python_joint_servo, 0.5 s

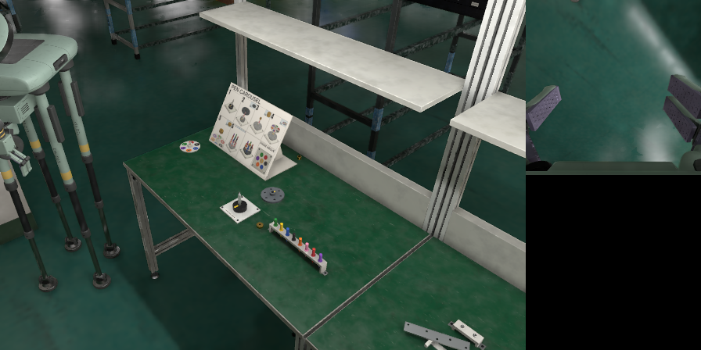R joints 38 115 -52 122 -47 105 -81, 467 171 1047, 0 0 -100, 0 100 0, 120. Torso joints 586. Base. Camera 1694 1187 2013, -80 -7 -60, -8 100 0
arm.servo_j([0.655, 2.007, -0.901, 2.122, -0.828, 1.832, -1.420])
arm.gripper.move(0.120)
torso.move(0.586)
base.move(0.000, 0.000, 0.000)

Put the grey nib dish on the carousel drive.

arm.servo_j([0.654, 2.006, -0.902, 2.121, -0.828, 1.832, -1.420])
base.move(0.062, -0.004, 0.153)
